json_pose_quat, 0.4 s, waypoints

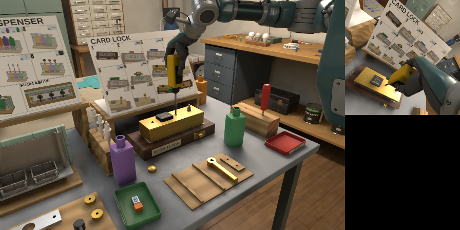R 609 64 1071, 0 6 -100, 100 7 0, 36, tips 17 23 124, 24 74 125, 6 74 125, -10 43 56, -22 42 51. Camera -84 472 1288, 78 -44 -44, -50 -87 -1
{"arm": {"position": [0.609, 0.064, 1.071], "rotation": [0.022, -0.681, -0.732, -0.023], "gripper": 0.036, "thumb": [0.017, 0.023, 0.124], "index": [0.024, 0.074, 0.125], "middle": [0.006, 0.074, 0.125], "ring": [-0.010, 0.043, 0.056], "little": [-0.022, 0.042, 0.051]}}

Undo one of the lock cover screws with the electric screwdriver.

{"arm": {"position": [0.608, 0.063, 1.066], "rotation": [0.022, -0.680, -0.732, -0.020], "gripper": 0.021, "thumb": [0.016, 0.051, 0.115], "index": [0.023, 0.058, 0.123], "middle": [0.006, 0.061, 0.121]}}
